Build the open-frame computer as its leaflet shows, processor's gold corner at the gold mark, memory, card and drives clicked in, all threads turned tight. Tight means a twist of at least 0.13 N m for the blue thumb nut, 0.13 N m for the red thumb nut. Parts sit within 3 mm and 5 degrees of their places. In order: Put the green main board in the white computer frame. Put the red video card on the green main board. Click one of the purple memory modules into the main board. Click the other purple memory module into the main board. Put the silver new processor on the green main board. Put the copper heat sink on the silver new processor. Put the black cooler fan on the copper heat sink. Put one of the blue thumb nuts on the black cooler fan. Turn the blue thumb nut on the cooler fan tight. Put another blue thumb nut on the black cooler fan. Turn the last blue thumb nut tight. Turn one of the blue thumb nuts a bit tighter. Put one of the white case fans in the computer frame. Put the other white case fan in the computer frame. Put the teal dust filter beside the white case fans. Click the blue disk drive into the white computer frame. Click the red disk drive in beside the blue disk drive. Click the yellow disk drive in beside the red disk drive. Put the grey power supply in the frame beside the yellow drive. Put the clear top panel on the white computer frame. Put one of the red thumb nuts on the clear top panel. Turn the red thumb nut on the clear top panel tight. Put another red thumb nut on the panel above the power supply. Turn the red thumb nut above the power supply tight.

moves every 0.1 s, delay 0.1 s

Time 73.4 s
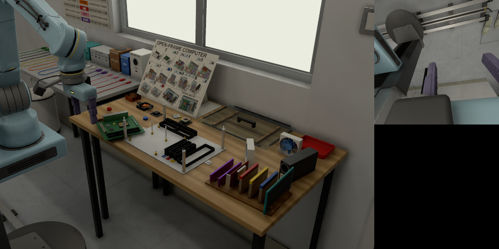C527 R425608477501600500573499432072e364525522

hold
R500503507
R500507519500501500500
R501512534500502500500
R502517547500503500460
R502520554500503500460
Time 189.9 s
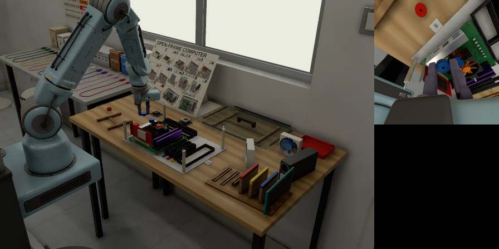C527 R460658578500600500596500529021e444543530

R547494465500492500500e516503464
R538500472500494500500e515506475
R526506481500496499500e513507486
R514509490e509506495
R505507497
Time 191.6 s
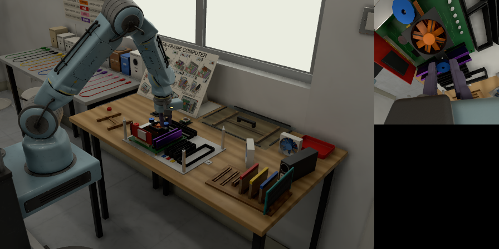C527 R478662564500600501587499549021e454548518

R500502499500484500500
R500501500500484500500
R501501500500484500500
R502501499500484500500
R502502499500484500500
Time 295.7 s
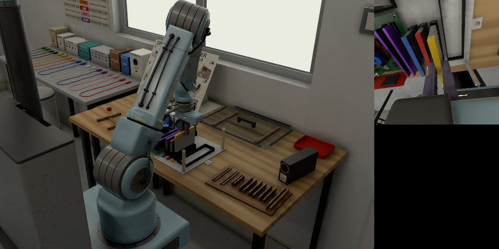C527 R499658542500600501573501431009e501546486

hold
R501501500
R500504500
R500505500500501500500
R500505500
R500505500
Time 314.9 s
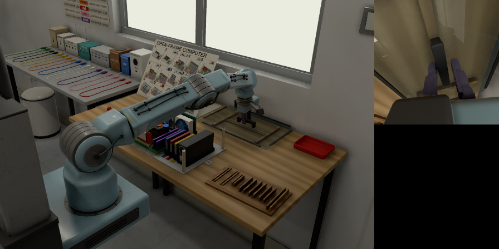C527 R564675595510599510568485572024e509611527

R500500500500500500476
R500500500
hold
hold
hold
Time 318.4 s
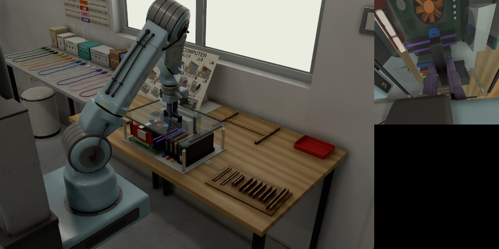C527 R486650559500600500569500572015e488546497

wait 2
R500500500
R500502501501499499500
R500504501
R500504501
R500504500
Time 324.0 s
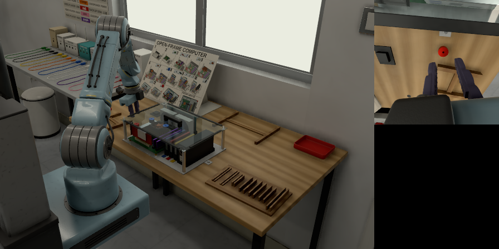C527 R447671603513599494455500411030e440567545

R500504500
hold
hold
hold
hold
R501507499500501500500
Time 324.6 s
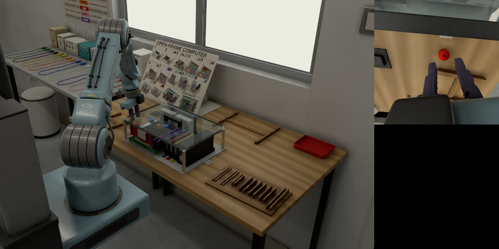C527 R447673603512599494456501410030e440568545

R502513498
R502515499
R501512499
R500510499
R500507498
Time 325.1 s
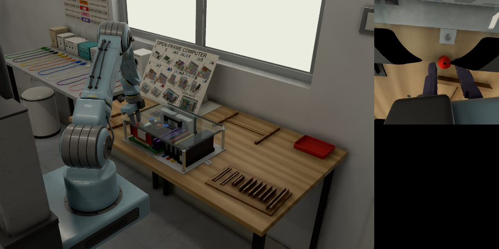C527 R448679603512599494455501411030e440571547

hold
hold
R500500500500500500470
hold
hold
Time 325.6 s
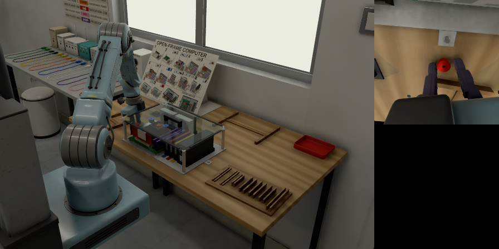C527 R448680602512599494455500411022e440572547

hold
hold
hold
hold
hold
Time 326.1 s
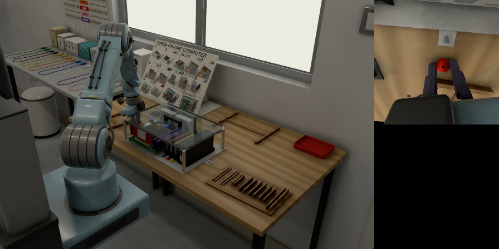C527 R448680602512599494455500411021e440572547

R500490500
R500479499
R498465495500498500500e502477484
R497457490500496500500e502469478
R494454480500490500500e500462471
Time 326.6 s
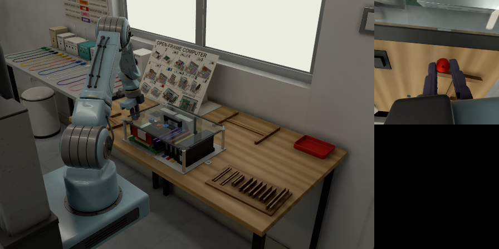C527 R447667600513599495458501409021e441562541

R491459471500482500500
R490470466500476500500
R489481463499473500500
R488488462499472499500
R489490464500474499500
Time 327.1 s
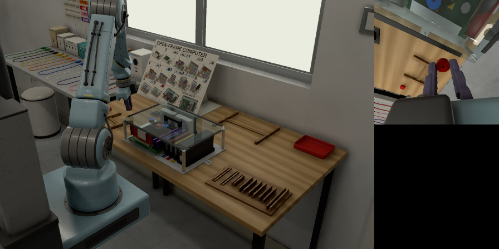C527 R442652582514599501500501400021e440544523

R491495471500481500500
R494500479499488500500
R497503489499495500500
R498504495
R499503499
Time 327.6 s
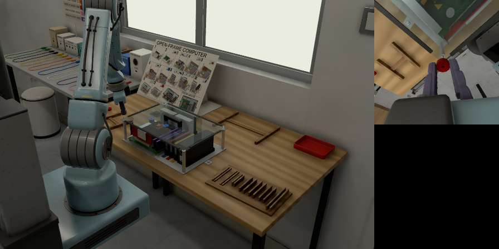C527 R439651572514599504521501402021e440539517

R500501500500500500500
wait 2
R500501500
R500503500500498501500
R500505500500496501500
R499505500500493500500
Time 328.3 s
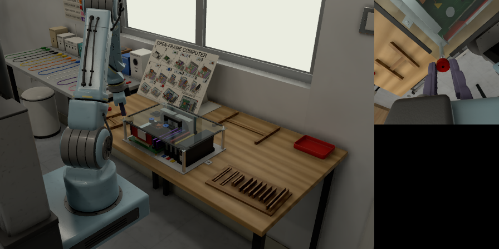C527 R439652572513599504523501403021e440540518

R497504500500490500500
R498502500500487500500
R499502500500484500500
R499502500500484500500
R500501500500484500500
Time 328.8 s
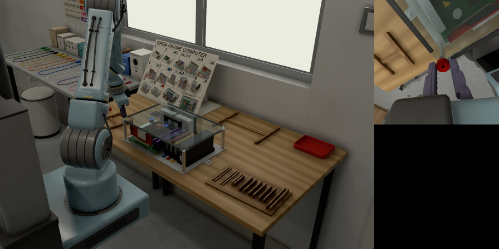C527 R438654572512599507545501411021e442540518

R500500499500484500500
R499501498500484500500
R499503499500485500500e509502500
R499505499500486500500
R500504500500490500500
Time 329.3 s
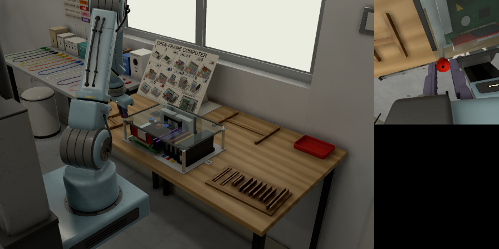C527 R437655572509599510569501427021e446540518

R500502500
R500502500500499500500
hold
R500502500500500500510
R501501500500500500507
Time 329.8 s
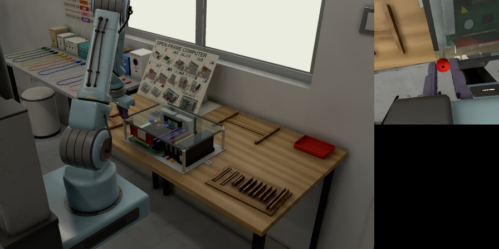C527 R437656572509599511574501432022e446540518

hold
R500499499498493501500
R498500499495481503500
R498501498492473504500
R499501497492472505500
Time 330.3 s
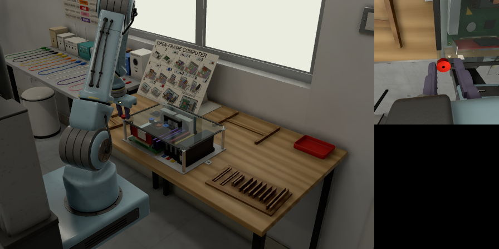C527 R437656571504600505588499452028e452542519

R500500497494479504500
hold
hold
R501500500500504500490
R502501501500520500500
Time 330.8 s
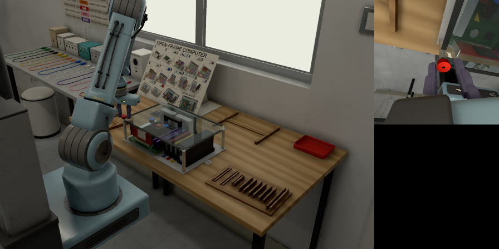C527 R436656571499600501595501468028e457544519

R503501503500538499500
R504500504500547499500
R504500503500550500500e487498501
R505500503500550500494e489498501
R505500502500549500500
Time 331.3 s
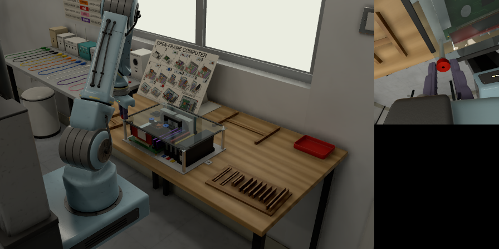C527 R438656572499600501541501409022e451543520

R505500501500548500500
R505500500500547500500
R505500499500543500500
R504500499500535500500
R503500499500526500500
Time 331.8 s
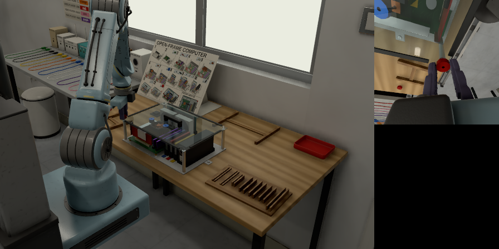C527 R440656572499600501462501407022e443542520

R502500500499512500510
R499500501499483500506
R497500503500456500500e515503501
R495500503501444500500
R494500501500442500500
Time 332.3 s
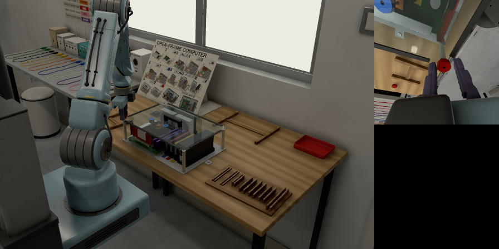C527 R439656573499600501504501400028e447542520

R493500498500441499500
R494500497500441500500e518503499
R495500495500442500500e520504499
R496500494500441500500
R496500494500442500500
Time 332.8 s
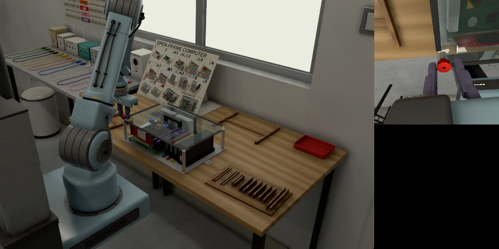C527 R436656571500600500591500459028e457544520

R498501494500442500500
R501501493500441500500
R502500493500443500500
R503500494500444500500e521507497
R504500495500444500500e523508497
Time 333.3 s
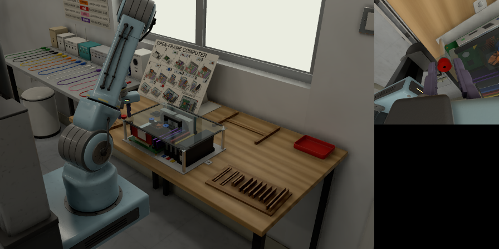C527 R436656567500600500579500562028e466547518

R505500496500445500500e525510497
R505500497500447500500e524511498
R506501499500450500500
R505500500500456500500
R503500501500466500500
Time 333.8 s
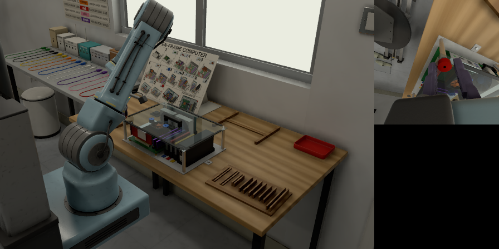C527 R439656566500600501495499600028e477552517

R502500502500478500490
R499500501500504500500e488493500
R497500500500533500500e470483500
R496500500500549500500
R495500501500554500500
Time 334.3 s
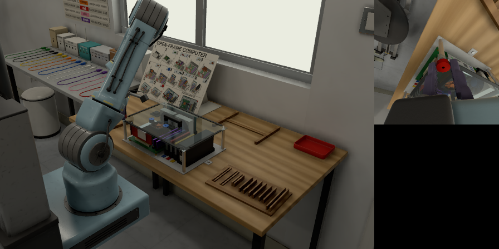C527 R438656567500600501519499598022e470548518

R496500502500555500495
R496500503500555500500
R497500504500556500500
R498500505500557500500
R499500505500558500500
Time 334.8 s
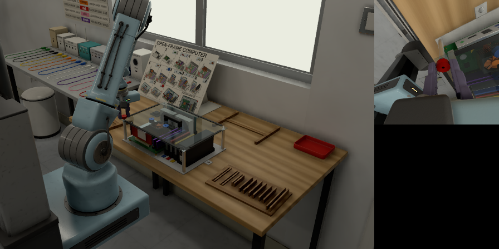C527 R436656569500600501595500532022e459544519

R500500505500558500500
R501500505500558500500
R503500505500558500500
R504500504500559500500
R505500504500558500500
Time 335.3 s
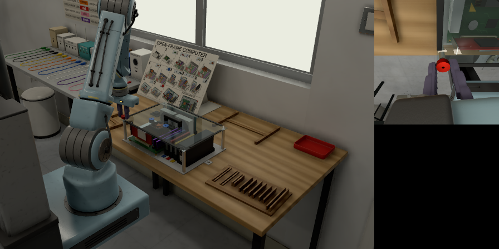C527 R437656571500600501572501430022e448542520

R505500503500558500500
R506500502500559500500
R506500500500556500500
R505500499500550500500e490499500
R504500499500540500500e493499500
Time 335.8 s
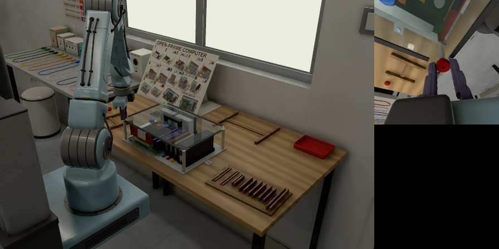C527 R440656572500600501475501403022e439541520

R503500499500527500500
R502500499500516500500
R501500500500507500500
R501500500500502500500
hold
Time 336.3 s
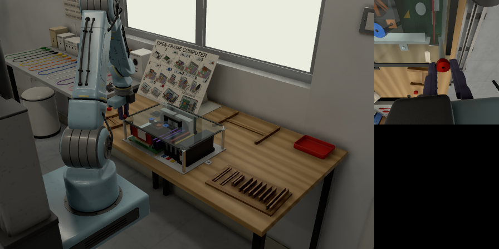C527 R440656572500600500448500414022e437541520

hold
R499500502500475500510
R496500504500450500506
R495500503500442500500
R493500500500442500500
R494500498500442500500
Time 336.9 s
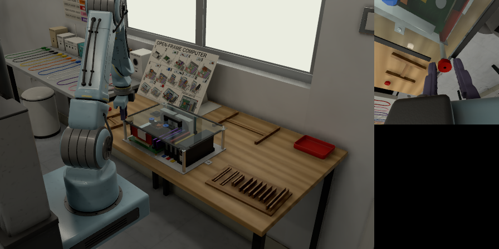C527 R439656573500600500514500401028e444542521

R494500497500441500500
R495500495500441500500
R496500494500442500500e519502497
R497500494500442500500e520503497
R499500494500441500500e520503497
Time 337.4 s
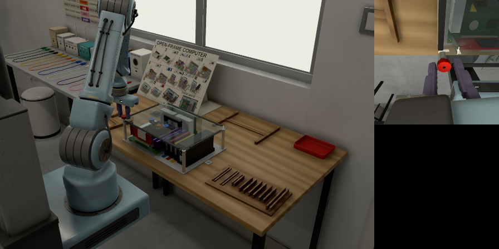C527 R436656571500600500595500469028e453543519

R500500494500442500500e519503497
R501500493500442500500e520504497
R503501494500443500500
R504501495500444500500
R505500496500445500500
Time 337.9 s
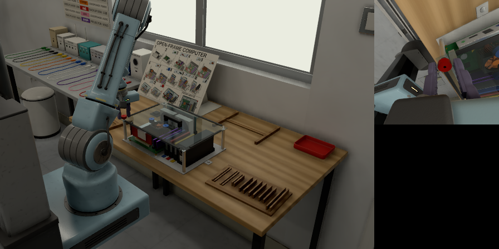C527 R437656567500600500572500570028e464546518

R505500497500447500500
R505500498500451501500
R505500499500456501500
R504500500500467500500
R502500502500478500490
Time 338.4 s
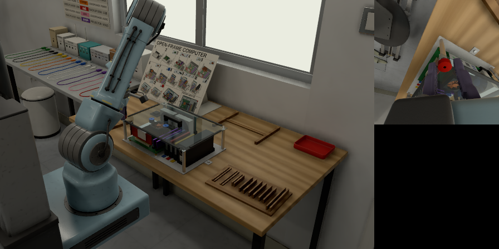C527 R439656566499600501489499599028e473549517

R499500503500504500500e492497501
R497500501500533500500e480491501
R496500501500550500500
R495500501500555500500
R496500502500557500494
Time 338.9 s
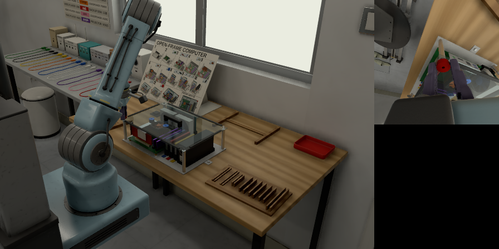C527 R438656567499600501530500595022e464545518

R496500503500558500500
R497500504500559500500
R498500505499559500500
R499500505499558500500
R501500505500558500500
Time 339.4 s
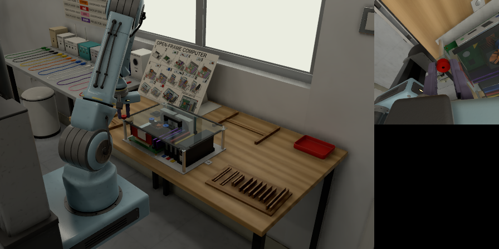C527 R436656569499600501598500518022e453543519

R502500505500558500500
R503500505499558500500
R504500504499559500500
R505500503500559500500
R506500502500559500500e486499502
